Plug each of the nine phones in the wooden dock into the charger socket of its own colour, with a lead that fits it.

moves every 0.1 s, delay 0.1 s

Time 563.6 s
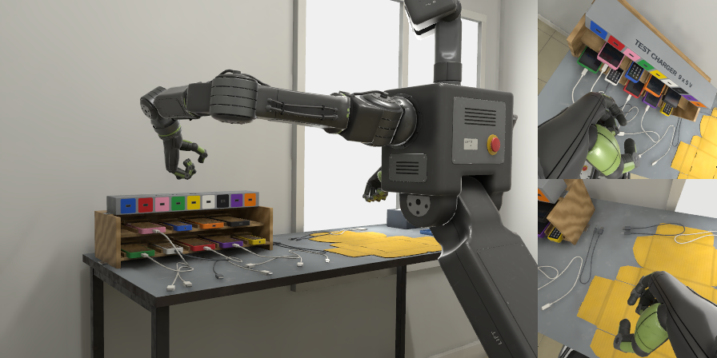C503 R589539664482576437443544569010t517528605i518562605m506544573r490540565l479539559e687470662 L460511590577541548558423473012t517472606i517434607m506457574r490460566l478461560e488476502

R462526458509480510500t500502500i500499501m500500501r500500501l500500501
R461525458508480511500t501500501i500502501m500500501r500500501
R461525459508480511500e453512511
R462526459508480511500t500498501i499503501
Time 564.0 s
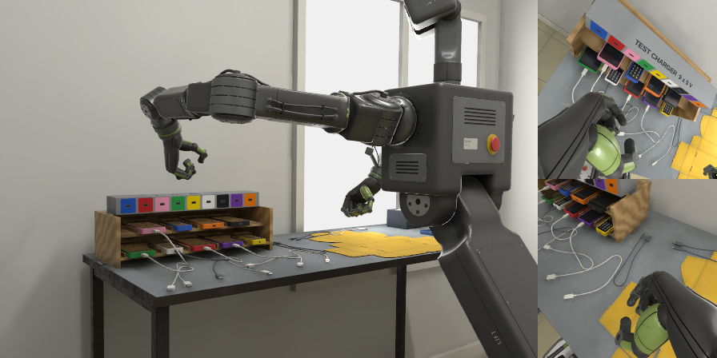C503 R569553643491582444416524548011t517528606i518565607m506543574r490540566l479539560e664477670 L460511590577541548558423473012t517472606i517434607m506457574r490460566l478461560e488476502

R463526460508480510500
R465524463508481509500
R471520469507484508500
R478515477505489507500
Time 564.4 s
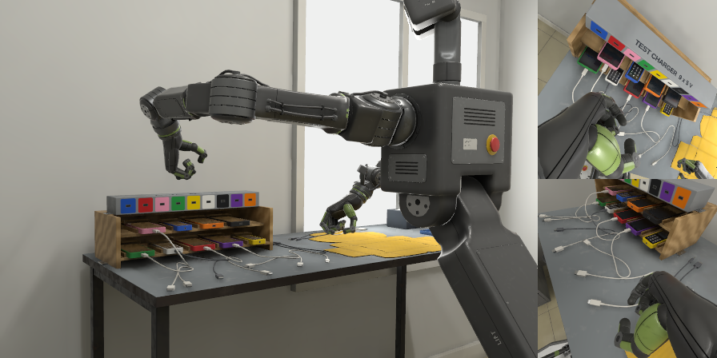C503 R554564626495587451403508523012t517528607i517566608m506543575r490540566l479539560e644486671 L460511590577541548558423473012t517472606i517434607m506457574r490460566l478461560e488476502

R483511483504492506500
R488509487503493504500
R492505491502495503500
hold
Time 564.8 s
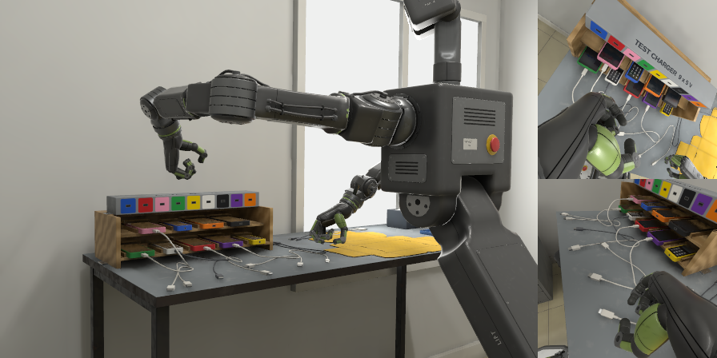C503 R548568620495589454401501512012t517528607i517566608m506543575r490540566l479539560e637491670 L460511590577541548558423473012t517472606i517434607m506457574r490460566l478461560e488476502

hold
hold
hold
hold
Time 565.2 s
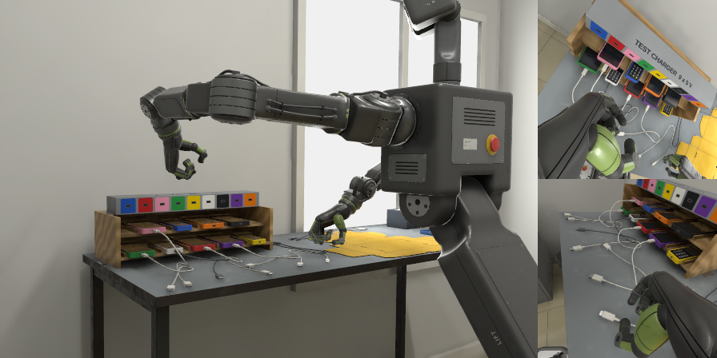C503 R548568620495589455401500512012t517528607i517566608m506543575r490540566l479539560e636491669 L460511590577541548558423473012t517472606i517434607m506457574r490460566l478461560e488476502

hold
R502500500
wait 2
R501499500
hold
R501500499502500500500
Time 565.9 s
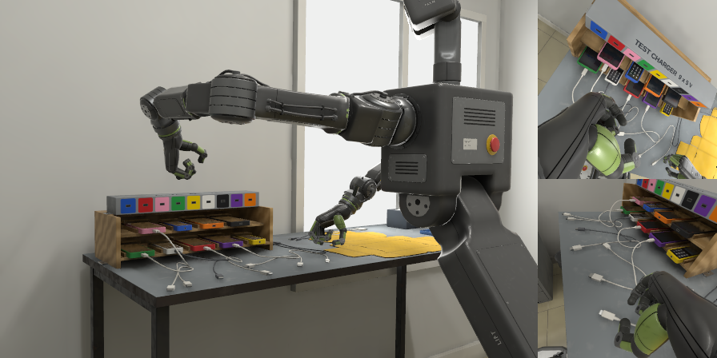C503 R548568620495589455401500512012t517528607i517566608m506543575r490540566l479539560e636492669 L460511590577541548558423473012t517472606i517434607m506457574r490460566l478461560e488476502

R501503495507500499500
R501506492512499498500
R500508490516499498500
R499510489518500498500
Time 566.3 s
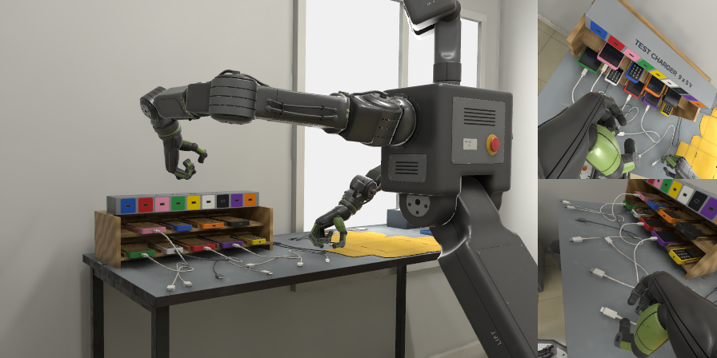C503 R548571618497595470401501511012t517528607i517566608m506543575r490540566l479539560e634497668 L460511590577541548558423473012t517472606i517434607m506457574r490460566l478461560e488476502

R500511488519500499500
R500511489517499499500e476509490
R500511493511499499500e481506492
R501512497506500499500
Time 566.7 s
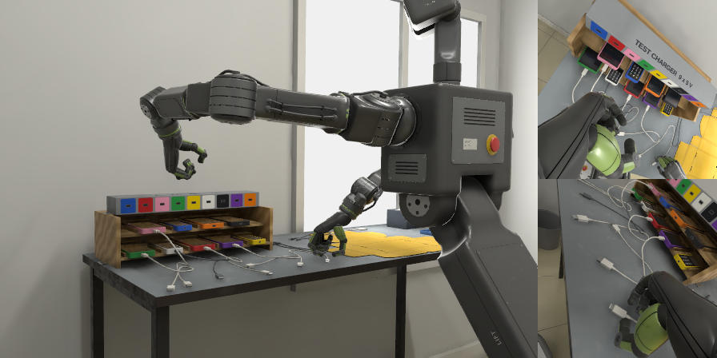C503 R547576614499600492401500510012t517528607i517566608m506543575r490540566l479539560e628502665 L460511590577541548558423473012t517472606i517434607m506457574r490460566l478461560e488476502

R502511499
R502507500
R502504500
hold
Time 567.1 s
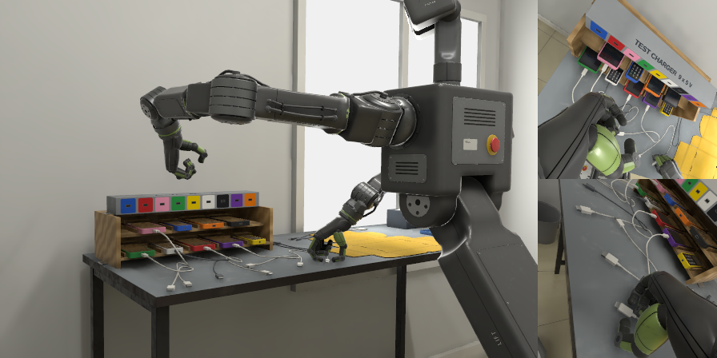C503 R547579614499600495401500511012t517528606i517566607m506543575r490540566l479539560e625505664 L461511590577541548558423472012t517472606i517434607m506457574r490460566l478461560e488476502

hold
R502503500i500501501
R502502500t500505500i500496501
hold
R502502500
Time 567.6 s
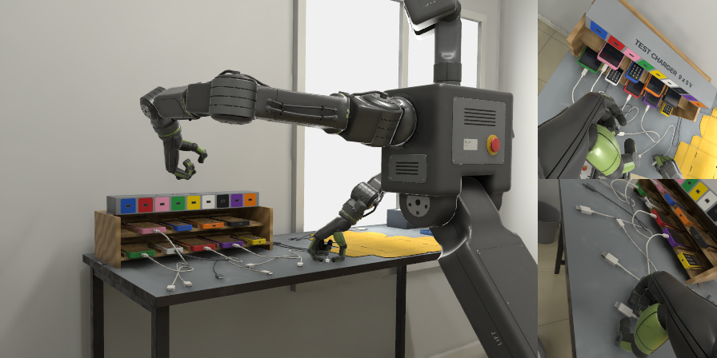C503 R547579614499600495401500511010t517530606i518565607m506543575r490540566l479539560e625504664 L460511590577541548558423473012t517472606i517434607m506457574r490460566l478461560e488476502

Ri500495500
hold
Rt500502500i500496500
Ri500496501
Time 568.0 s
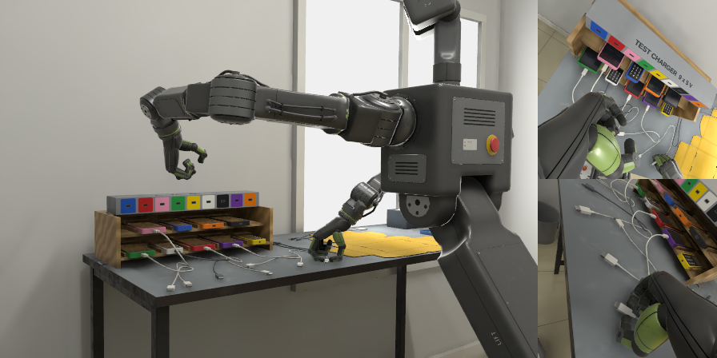C503 R547579614499600495401500511004t517533606i518561607m506543575r490540566l479539560e625505663 L460511590577541548558423473012t517472606i517434607m506457574r490460566l478461560e488476502

Rt500502501i500496501
Rt500503500i500496500
Rt500501499i500498499m500500499
Rt501505497i501495497m500500497r500500498l500500498
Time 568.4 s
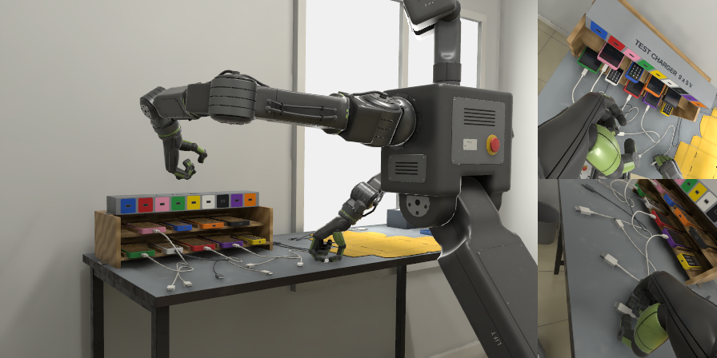C503 R546579614499600495401500511002t517535607i518559608m506543575r490540566l479539560e625504664 L460511590577541548558423472012t517472606i517434607m506457574r490460566l478461560e488476502

Rt502508495i502491495r500500497l501500497
R503501500t502509495m500500497r500500497
R503498499i502490495m500500497r500500497l501501497
R503494499m500500497r500500497
